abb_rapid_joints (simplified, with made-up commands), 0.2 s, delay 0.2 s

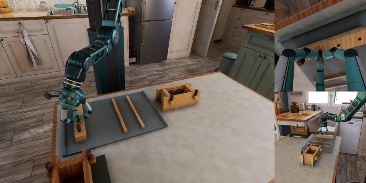R joints 54 32 61 -11 -54 -162, 383 -450 60, 0 0 -100, -36 93 0, 12, tips 0 -14 135, 12 7 136, -12 7 136. Torso joints 729. Base. Camera 899 -566 534, -62 53 -57, 64 77 2
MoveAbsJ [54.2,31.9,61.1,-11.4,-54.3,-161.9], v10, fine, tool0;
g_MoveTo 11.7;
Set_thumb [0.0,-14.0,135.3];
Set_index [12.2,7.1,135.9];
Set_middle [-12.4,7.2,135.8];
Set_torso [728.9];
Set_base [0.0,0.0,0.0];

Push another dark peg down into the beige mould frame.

MoveAbsJ [54.1,31.4,67.5,-10.7,-59.8,-163.3], v150, fine, tool0;
g_MoveTo 0.0;
Set_thumb [0.0,2.0,122.5];
Set_index [-9.5,-5.3,114.5];
Set_middle [9.8,-5.7,114.4];
Set_base [-0.1,0.0,0.0];
